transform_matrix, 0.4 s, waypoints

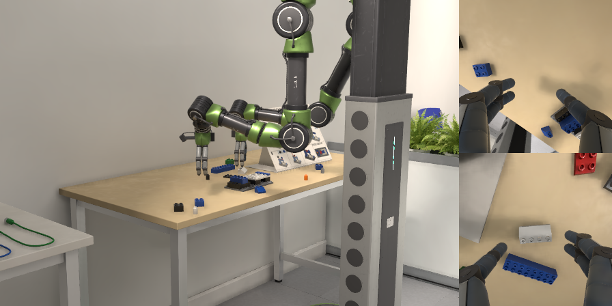R 579 -91 835, 0 0 -100, -52 86 0, 91, tips 0 -55 145, 12 54 146, -12 54 146. L 412 310 883, 0 0 -100, 64 -77 0, 66, tips 0 42 146, 12 -41 147, -12 -41 147. Base. Camera -1076 1775 1310, 67 -72 -17, -73 -68 0
right matrix: -0.857 -0.516 -0.001 0.579 -0.516 0.857 -0.003 -0.091 0.003 -0.002 -1.000 0.835; gripper: 0.091; thumb: 0.000 -0.055 0.145; index: 0.012 0.054 0.146; middle: -0.012 0.054 0.146
left matrix: 0.765 0.644 0.001 0.412 0.644 -0.765 0.000 0.310 0.000 0.001 -1.000 0.883; gripper: 0.066; thumb: 0.000 0.042 0.146; index: 0.012 -0.041 0.147; middle: -0.012 -0.041 0.147
base: 0.000 0.000 0.000

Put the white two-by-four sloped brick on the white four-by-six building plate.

right matrix: -0.856 -0.516 -0.003 0.579 -0.516 0.856 -0.004 -0.092 0.004 -0.002 -1.000 0.803; gripper: 0.075; thumb: 0.000 -0.046 0.145; index: 0.012 0.046 0.146; middle: -0.012 0.045 0.146
left matrix: 0.765 0.644 0.000 0.412 0.644 -0.765 -0.001 0.311 0.000 0.001 -1.000 0.883; gripper: 0.065; middle: -0.012 -0.041 0.146
